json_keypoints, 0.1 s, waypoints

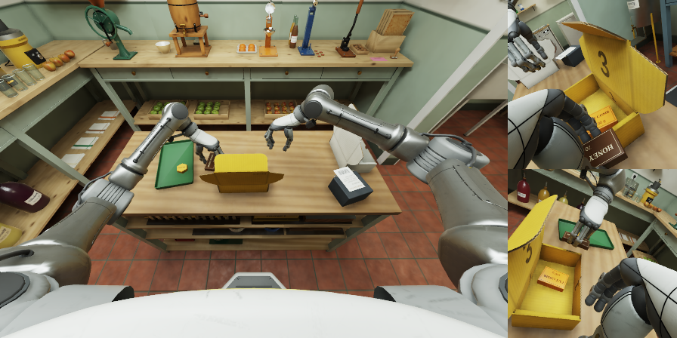R 629 -99 982, -15 1 -99, 36 93 -4, 40, tips 14 22 134, 25 79 135, 7 79 135, -11 80 132. L 606 186 910, -15 2 -99, 10 100 0, 37, tips 14 -23 134, 26 -76 136, 7 -76 135, -11 -46 60. Base. Head 0 52. Camera 132 0 1475, 61 0 -79, 0 -100 0
{"right": {"points": [646.4, -100.1, 1100.4, 617.9, -126.7, 983.0, 639.8, -70.7, 980.4], "thumb": [13.9, 22.5, 134.4], "index": [24.6, 78.6, 135.3], "middle": [6.7, 79.1, 135.1], "ring": [-10.8, 79.8, 131.7]}, "left": {"points": [623.6, 184.0, 1028.3, 608.9, 214.3, 909.6, 603.4, 157.5, 909.5], "thumb": [14.0, -22.6, 133.9], "index": [25.8, -75.6, 135.6], "middle": [7.0, -76.1, 135.1], "ring": [-11.1, -46.2, 60.0]}, "base": [0.0, 0.0, 0.000], "head": [0.001, 0.909]}

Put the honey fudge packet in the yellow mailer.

{"right": {"points": [645.5, -99.9, 1100.7, 617.9, -126.0, 983.0, 639.2, -70.1, 980.8], "thumb": [13.5, 22.0, 133.6], "index": [24.6, 78.1, 135.3], "middle": [6.8, 79.0, 135.1], "ring": [-10.9, 80.6, 131.7]}, "left": {"points": [623.5, 124.1, 1038.3, 608.5, 147.2, 919.5, 603.9, 104.5, 919.6], "thumb": [15.0, -33.5, 131.9], "index": [24.9, -69.5, 134.3], "middle": [6.9, -71.9, 134.0], "ring": [-11.1, -45.0, 61.1]}, "base": [-0.3, -0.4, 0.000], "head": [0.000, 0.906]}
